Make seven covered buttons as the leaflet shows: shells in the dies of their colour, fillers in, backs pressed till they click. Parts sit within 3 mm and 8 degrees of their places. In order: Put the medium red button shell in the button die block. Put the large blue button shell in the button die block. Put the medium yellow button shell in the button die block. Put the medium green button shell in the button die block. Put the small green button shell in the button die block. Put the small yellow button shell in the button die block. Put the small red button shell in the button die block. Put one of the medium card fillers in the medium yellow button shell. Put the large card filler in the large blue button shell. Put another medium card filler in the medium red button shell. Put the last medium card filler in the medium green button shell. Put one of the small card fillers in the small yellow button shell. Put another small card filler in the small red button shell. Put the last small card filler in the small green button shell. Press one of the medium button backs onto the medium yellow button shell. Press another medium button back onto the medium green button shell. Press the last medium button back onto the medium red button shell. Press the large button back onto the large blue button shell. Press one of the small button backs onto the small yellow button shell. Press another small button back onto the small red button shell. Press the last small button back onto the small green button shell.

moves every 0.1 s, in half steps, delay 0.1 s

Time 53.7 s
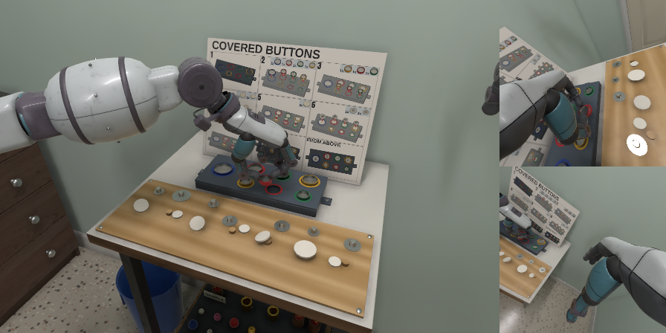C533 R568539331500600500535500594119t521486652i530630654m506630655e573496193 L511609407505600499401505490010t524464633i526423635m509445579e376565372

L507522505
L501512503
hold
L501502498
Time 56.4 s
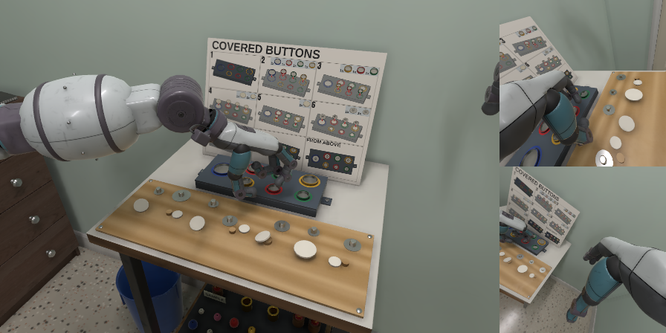C533 R568539331499600500535500594119t521486652i530630654m506630655e573496193 L506609392521597486411513456025t524474634i525410635m509446591e356569371

L471512425481474488500
L484522436481474488500e463530489
L495532450482474490500e478534491
L502532470484478491500e491536492
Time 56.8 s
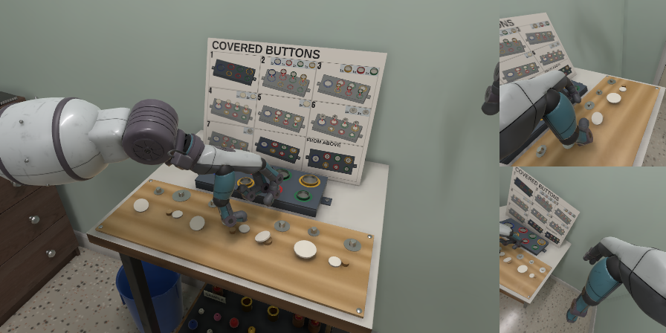C533 R568539331499600500535500594119t521486652i530630654m506630655e573496193 L502611378533592479422514439025t524473634i525410635m509445592e348575369

L504526485488484493500e494532493
L505516493
L503508497498496499500
L503504499
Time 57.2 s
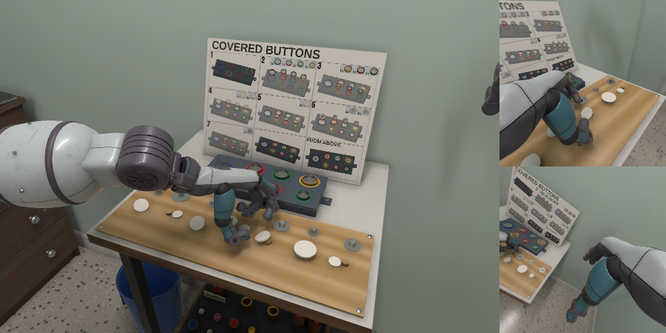C533 R568539331499600500535500594119t521486652i530630654m506630655e573496193 L503616374539589476429512431025t524473634i525410635m509445593e347580368

L501502498500500500500
hold
hold
hold
L504508500t500496500i501504500
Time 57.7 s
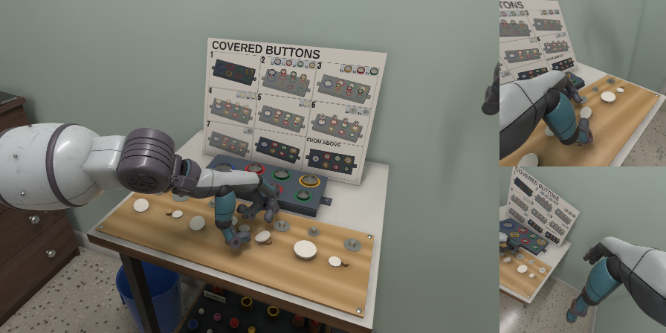C533 R568539331500600500535500594119t521486652i530630654m506630655e573496193 L503616374539589477429512430025t524473634i525410635m509445593e347580368

L508516497t500495500i501505500
L509520495498500499500i501505500
L505512498t500497500i500505500
L502506501i500505500
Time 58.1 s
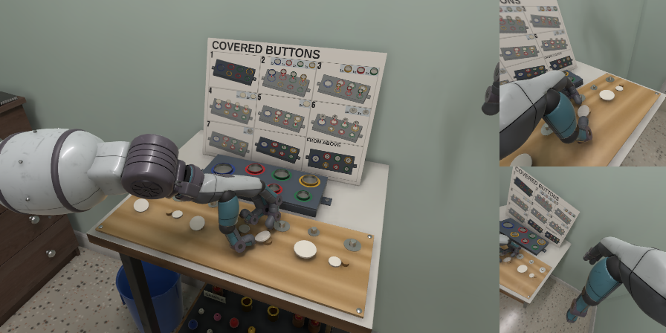C533 R568539331500600500535500594119t521486652i530630654m506630655e573496193 L505619373539589476429512430018t524469634i526416635m509445593e349582367

L500502500501500498500t500498500i501505500
Lt500498500i501505500
Lt500497499i501505500
Lt499496499i500505500
